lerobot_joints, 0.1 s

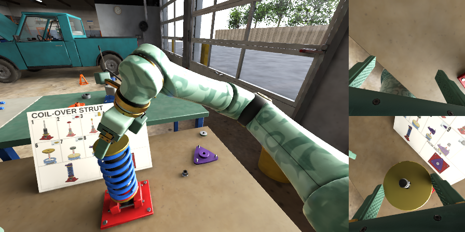R joints 105 36 -65 114 -131 103 -1, 547 -71 280, 38 37 -85, 70 -71 0, 84. L joints 118 53 -103 113 127 -101 111, 501 239 138, 0 0 -100, 35 -94 0, 110. Torso joints 179. Base. Head -33 30. Camera 218 -49 516, 73 -47 -50, -54 -84 0
{"right_j1.pos": 105.0, "right_j2.pos": 35.7, "right_j3.pos": -64.9, "right_j4.pos": 113.5, "right_j5.pos": -131.3, "right_j6.pos": 103.5, "right_j7.pos": -0.6, "right_grip.pos": 77, "left_j1.pos": 118.4, "left_j2.pos": 52.5, "left_j3.pos": -102.9, "left_j4.pos": 113.2, "left_j5.pos": 126.5, "left_j6.pos": -101.0, "left_j7.pos": 111.3, "left_grip.pos": 100, "t1.pos": 179.3, "forward.pos": 0.0, "left.pos": 0.0, "turn_left.pos": 0.0, "pan.pos": -32.5, "tilt.pos": 29.7}

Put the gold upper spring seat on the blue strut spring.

{"right_j1.pos": 105.5, "right_j2.pos": 35.3, "right_j3.pos": -65.5, "right_j4.pos": 113.5, "right_j5.pos": -131.6, "right_j6.pos": 104.0, "right_j7.pos": -0.6, "right_grip.pos": 99, "left_j1.pos": 118.4, "left_j2.pos": 52.5, "left_j3.pos": -102.9, "left_j4.pos": 113.3, "left_j5.pos": 126.6, "left_j6.pos": -101.0, "left_j7.pos": 111.4, "left_grip.pos": 100, "t1.pos": 179.1, "forward.pos": 0.0, "left.pos": -0.1, "turn_left.pos": 0.0, "pan.pos": -32.5, "tilt.pos": 29.7}
